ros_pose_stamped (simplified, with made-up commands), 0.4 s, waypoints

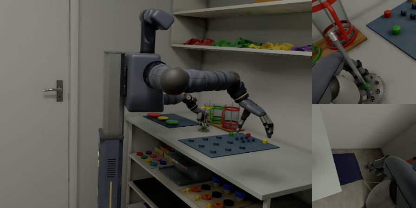R 398 -440 241, 0 0 -100, 87 -50 0, 96, tips 15 -12 123, 21 106 124, 4 106 125, -13 107 122, -28 104 102. L 542 425 29, 2 -34 -94, -100 -3 -1, 8, tips 15 -36 123, 24 -58 124, 6 -60 124, -10 -42 57, -22 -41 52. Base. Camera -263 -1557 565, 23 96 -19, 97 -22 5
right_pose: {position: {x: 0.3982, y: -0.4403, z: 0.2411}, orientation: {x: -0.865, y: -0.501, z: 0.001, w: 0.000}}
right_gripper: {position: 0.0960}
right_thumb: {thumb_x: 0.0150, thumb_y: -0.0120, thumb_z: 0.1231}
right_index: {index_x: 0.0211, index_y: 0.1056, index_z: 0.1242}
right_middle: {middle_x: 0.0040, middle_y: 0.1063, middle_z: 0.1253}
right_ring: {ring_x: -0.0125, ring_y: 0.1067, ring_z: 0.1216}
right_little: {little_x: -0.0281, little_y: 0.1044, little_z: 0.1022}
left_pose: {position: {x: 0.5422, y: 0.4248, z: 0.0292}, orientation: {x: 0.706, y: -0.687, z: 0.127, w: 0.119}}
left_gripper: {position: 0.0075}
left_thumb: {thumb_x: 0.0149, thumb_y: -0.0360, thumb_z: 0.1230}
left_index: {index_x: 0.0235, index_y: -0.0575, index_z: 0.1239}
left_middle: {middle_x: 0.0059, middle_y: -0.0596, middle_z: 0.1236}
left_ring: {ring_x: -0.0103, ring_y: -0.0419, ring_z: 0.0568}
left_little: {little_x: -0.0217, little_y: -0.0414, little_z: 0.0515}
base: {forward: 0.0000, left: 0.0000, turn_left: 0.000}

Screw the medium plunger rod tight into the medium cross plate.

right_pose: {position: {x: 0.3992, y: -0.4402, z: 0.2404}, orientation: {x: -0.867, y: -0.497, z: 0.002, w: 0.000}}
left_pose: {position: {x: 0.5427, y: 0.4240, z: 0.0261}, orientation: {x: 0.444, y: -0.879, z: 0.077, w: 0.152}}
left_gripper: {position: 0.0000}
left_thumb: {thumb_x: 0.0173, thumb_y: -0.0579, thumb_z: 0.1138}
left_index: {index_x: 0.0214, index_y: -0.0481, index_z: 0.1203}
left_middle: {middle_x: 0.0055, middle_y: -0.0489, middle_z: 0.1188}
left_ring: {ring_x: -0.0102, ring_y: -0.0428, ring_z: 0.0558}
left_little: {little_x: -0.0211, little_y: -0.0406, little_z: 0.0521}
base: {forward: 0.0000, left: 0.0001, turn_left: 0.001}
